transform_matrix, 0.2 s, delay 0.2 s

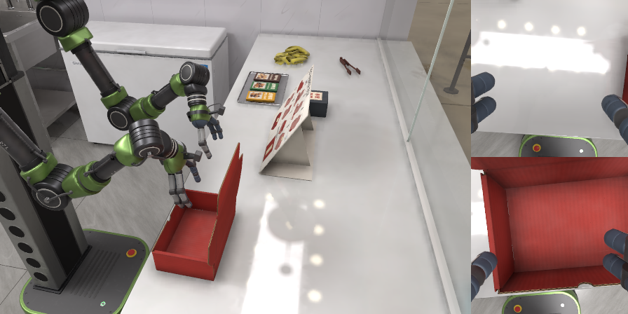R 595 -119 958, 31 0 -95, -1 -100 0, 93, tips 0 -55 146, 12 55 147, -12 55 147. L 595 115 958, 31 0 -95, 0 -100 0, 92, tips 0 55 146, 12 -54 146, -12 -54 146. Base. Camera 906 -862 1661, -19 78 -60, 97 22 -1
right matrix: 0.950 -0.008 0.313 0.595 -0.007 -1.000 -0.003 -0.119 0.313 0.001 -0.950 0.958; gripper: 0.093; thumb: 0.000 -0.055 0.146; index: 0.012 0.055 0.147; middle: -0.012 0.055 0.147
left matrix: 0.951 0.000 0.311 0.595 -0.001 -1.000 0.004 0.115 0.311 -0.004 -0.951 0.958; gripper: 0.092; thumb: 0.000 0.055 0.146; index: 0.012 -0.054 0.146; middle: -0.012 -0.054 0.146
base: 0.000 0.000 0.000

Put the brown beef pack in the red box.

right matrix: 0.950 -0.008 0.313 0.596 -0.007 -1.000 -0.004 -0.118 0.313 0.001 -0.950 0.958; thumb: 0.000 -0.056 0.146
left matrix: 0.951 0.000 0.311 0.595 -0.001 -1.000 0.002 0.116 0.311 -0.002 -0.951 0.958; gripper: 0.093; thumb: 0.000 0.055 0.145; middle: -0.012 -0.055 0.146
base: 0.000 0.106 -0.003
